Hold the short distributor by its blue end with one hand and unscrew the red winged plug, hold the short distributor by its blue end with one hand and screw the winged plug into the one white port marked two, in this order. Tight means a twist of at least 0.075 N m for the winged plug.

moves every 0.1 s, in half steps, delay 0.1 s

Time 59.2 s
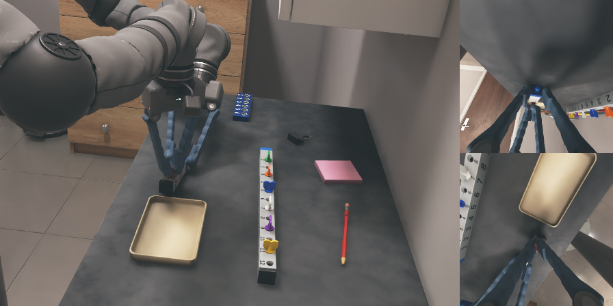C528 R484624458500600499410500457002e458553380 L487629476486571430598500480024e433581576

R500500500498604499500
hold
hold
R500500500500506500500
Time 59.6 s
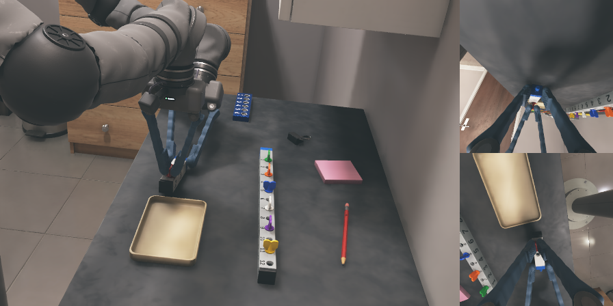C528 R484624459500600499402500520002e459551380 L487629476486570430598500480024e433581576

hold
hold
R500500500500476500522
R500500500500448500500
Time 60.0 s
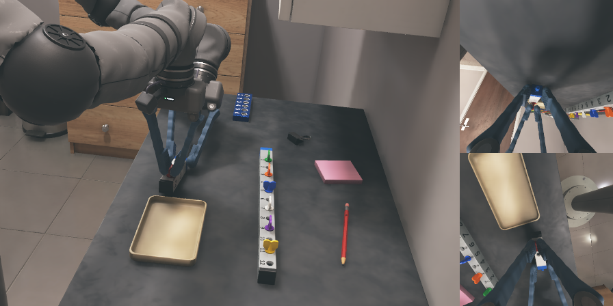C528 R484624459500600499402500521002e459551380 L487629476486570430598500480024e433581576

R500500500499410502500
R500500500499380502500
R500500500499362502500
R500500500500354500500e489520500
